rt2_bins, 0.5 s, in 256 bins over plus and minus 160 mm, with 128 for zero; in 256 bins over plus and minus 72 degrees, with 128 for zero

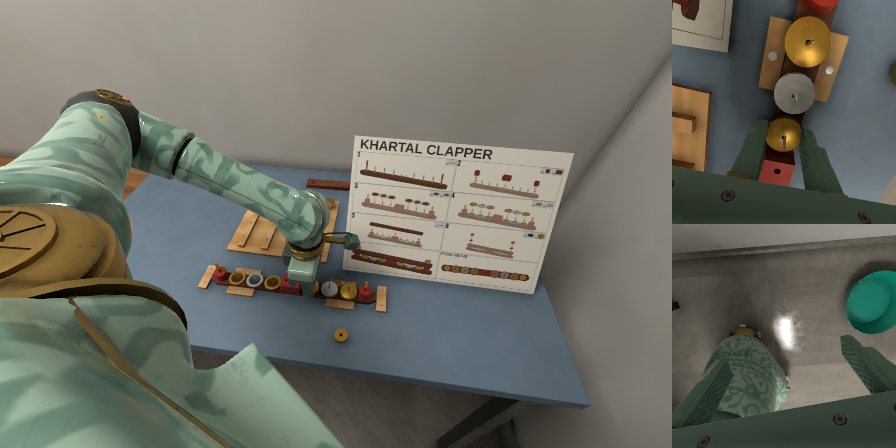R 47 -493 764, -1 0 -100, -72 -69 1, 110. L 341 340 849, 1 1 -100, -82 -57 -1, 32. Base. Head 43 46. Camera 116 55 1402, 51 48 -72, 68 -73 0

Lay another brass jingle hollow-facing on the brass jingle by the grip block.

0 128 128 128 128 128 128 0 128 128 144 128 128 128 145 128 128 128 128 128
